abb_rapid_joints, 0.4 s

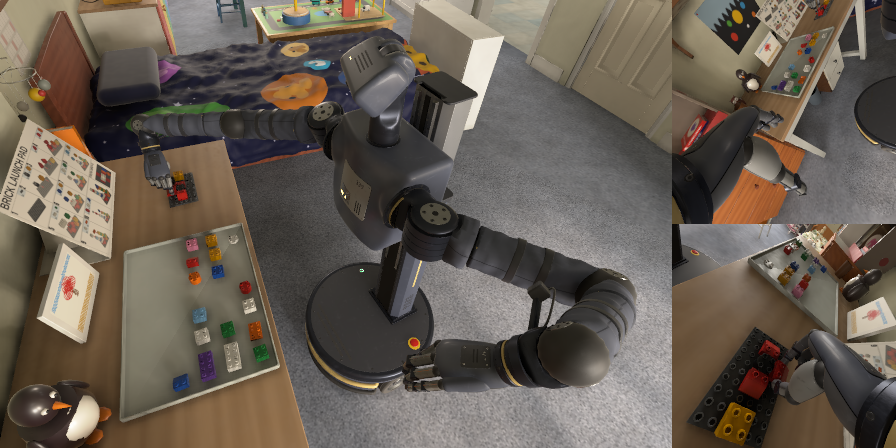R joints 67 51 -47 26 96 -102 -110, 533 -533 31, -2 0 -100, 11 99 0, 14, tips 15 26 124, 15 66 125, 6 45 63, -10 42 56, -22 41 51. L joints 91 126 -60 116 132 -92 -44, 223 470 284, 0 0 -100, -71 70 0, 96, tips 15 12 123, 21 -106 124, 4 -106 125, -13 -107 122, -28 -104 102. Torso joints 542. Base. Camera 499 571 902, -33 -58 -74, -88 48 2
T_ROB_R: MoveAbsJ [67.2,50.6,-47.1,25.9,95.9,-102.3,-109.7], vmax, fine, tool0;
T_ROB_R: g_MoveTo 14.1;
T_ROB_R: Set_thumb [14.6,26.0,123.9];
T_ROB_R: Set_index [14.9,65.7,125.2];
T_ROB_R: Set_middle [6.4,44.5,62.7];
T_ROB_R: Set_ring [-10.0,42.4,56.1];
T_ROB_R: Set_little [-21.6,41.5,51.1];
T_ROB_L: MoveAbsJ [91.0,125.7,-59.8,115.5,132.3,-92.5,-43.8], vmax, fine, tool0;
T_ROB_L: g_MoveTo 96.0;
T_ROB_L: Set_thumb [15.1,12.0,123.1];
T_ROB_L: Set_index [21.1,-105.7,124.2];
T_ROB_L: Set_middle [4.0,-106.2,125.3];
T_ROB_L: Set_ring [-12.5,-106.9,121.6];
T_ROB_L: Set_little [-28.1,-104.4,102.2];
Set_torso [541.6];
Set_base [0.0,0.0,0.0];

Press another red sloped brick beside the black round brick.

T_ROB_R: MoveAbsJ [67.7,48.7,-47.4,21.3,94.8,-101.6,-112.7], vmax, fine, tool0;
T_ROB_R: g_MoveTo 0.2;
T_ROB_R: Set_thumb [18.0,59.9,109.9];
T_ROB_R: Set_index [21.8,30.6,109.2];
T_ROB_R: Set_middle [6.4,44.6,62.6];
T_ROB_R: Set_ring [-10.4,41.9,56.6];
T_ROB_R: Set_little [-20.9,40.6,51.8];
T_ROB_L: MoveAbsJ [90.9,125.5,-59.6,115.6,132.3,-92.4,-43.5], vmax, fine, tool0;
